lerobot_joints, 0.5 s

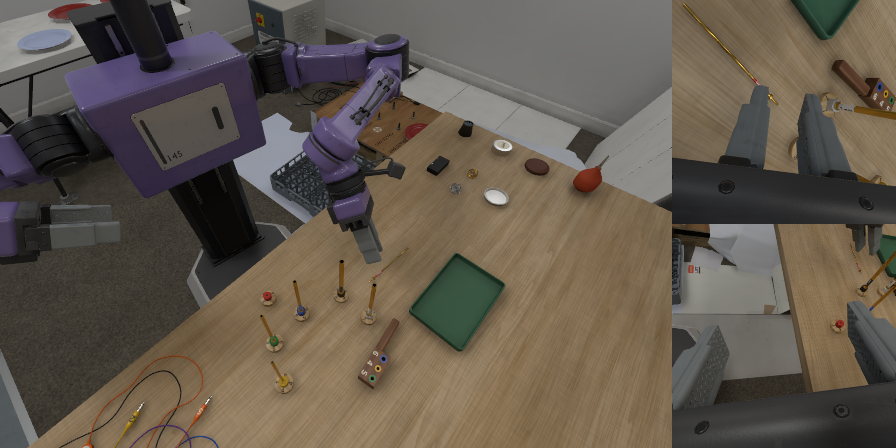R joints 141 97 65 128 122 83 -99, 362 -222 192, 11 88 -47, 90 11 41, 94. L joints 103 45 86 109 39 90 89, 589 127 68, 61 1 -80, 58 -68 44, 26. Torso joints 615. Camera 808 -123 572, -49 37 -79, 60 80 0
{"right_j1.pos": 140.7, "right_j2.pos": 97.1, "right_j3.pos": 65.3, "right_j4.pos": 128.1, "right_j5.pos": 122.3, "right_j6.pos": 82.9, "right_j7.pos": -98.5, "right_grip.pos": 100, "left_j1.pos": 102.5, "left_j2.pos": 45.0, "left_j3.pos": 85.6, "left_j4.pos": 109.3, "left_j5.pos": 39.2, "left_j6.pos": 89.8, "left_j7.pos": 89.2, "left_grip.pos": 27, "t1.pos": 614.8}

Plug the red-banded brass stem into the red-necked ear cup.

{"right_j1.pos": 140.6, "right_j2.pos": 97.0, "right_j3.pos": 65.3, "right_j4.pos": 128.1, "right_j5.pos": 122.3, "right_j6.pos": 82.9, "right_j7.pos": -98.5, "right_grip.pos": 100, "left_j1.pos": 100.1, "left_j2.pos": 43.3, "left_j3.pos": 89.9, "left_j4.pos": 97.1, "left_j5.pos": 52.0, "left_j6.pos": 96.9, "left_j7.pos": 91.9, "left_grip.pos": 27, "t1.pos": 614.8}
